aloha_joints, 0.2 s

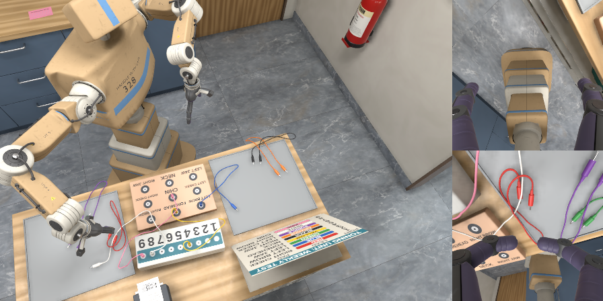R joints 19 114 -44 91 -69 39 -103, 174 -592 137, -1 30 -95, -100 -8 -1, 22, tips 0 -20 130, 0 19 131. L joints 118 -14 -103 78 -76 29 -87, 346 -18 188, 0 0 -100, 0 -100 0, 126, tips 0 75 146, 0 -74 147. Torso joints 531. Base. Camera 655 -785 1310, -10 47 -88, 96 26 3
[2.052, -0.248, -1.794, 1.364, -1.326, 0.511, -1.517, 1.00, 0.000, 0.075, 0.146, 0.000, -0.074, 0.147, 0.340, 1.983, -0.777, 1.586, -1.201, 0.680, -1.805, 0.18, 0.000, -0.020, 0.130, 0.000, 0.019, 0.131, 0.531, 0.000, 0.000, 0.000]

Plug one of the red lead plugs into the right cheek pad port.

[2.050, -0.248, -1.795, 1.364, -1.325, 0.509, -1.517, 1.00, 0.000, 0.075, 0.146, 0.000, -0.074, 0.147, 0.318, 1.914, -0.858, 1.573, -1.107, 0.644, -1.806, 0.17, 0.000, -0.020, 0.130, 0.000, 0.019, 0.130, 0.532, 0.000, 0.000, -0.001]
